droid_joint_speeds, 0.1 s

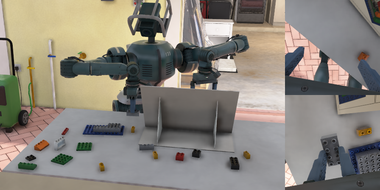R joints 105 62 -98 139 -82 88 13, 298 -205 83, 0 0 -100, 90 -44 0, 25. L joints 117 41 -104 115 -70 85 -109, 389 138 140, -1 -1 -100, 0 -100 1, 110. Torso joints 223. Base. Camera 1867 -756 737, -88 34 -33, 36 93 1

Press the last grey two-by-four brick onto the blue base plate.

[-0.03, 0.83, 0.03, -0.08, -0.07, 0.22, -0.95, 1.00, 0.00, 0.00, 0.00, 0.00, 0.00, 0.00, 0.00, 0.00, 0.000, 0.000, 0.000, 0.00]
